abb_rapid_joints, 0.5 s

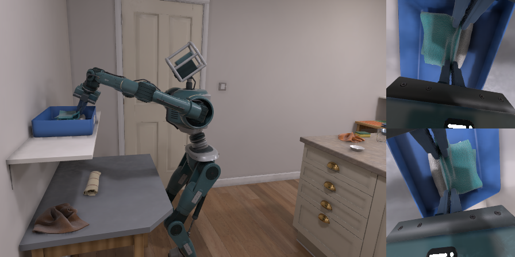R joints 100 15 -72 64 77 -87 -40, 630 -48 1166, 44 18 -88, 90 -6 44, 5. L joints 112 14 -97 59 102 -74 -51, 637 42 1162, 40 -23 -89, -90 6 -42, 6. Torso joints 400. Base. Camera 522 1512 1426, -32 -92 -24, -95 32 4
T_ROB_R: MoveAbsJ [99.9,14.7,-72.2,64.4,76.7,-87.2,-39.8], vmax, fine, tool0;
T_ROB_R: g_MoveTo 4.9;
T_ROB_L: MoveAbsJ [112.2,14.1,-96.7,59.1,101.7,-73.7,-50.7], vmax, fine, tool0;
T_ROB_L: g_MoveTo 6.4;
Set_torso [400.4];
Set_base [0.0,0.0,0.0];

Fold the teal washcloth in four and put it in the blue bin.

T_ROB_R: MoveAbsJ [99.1,14.0,-72.0,62.4,78.8,-89.7,-39.7], vmax, fine, tool0;
T_ROB_L: MoveAbsJ [111.6,12.9,-98.1,56.7,105.2,-76.3,-52.8], vmax, fine, tool0;
T_ROB_L: g_MoveTo 4.5;
Set_base [-0.1,-0.1,0.0];
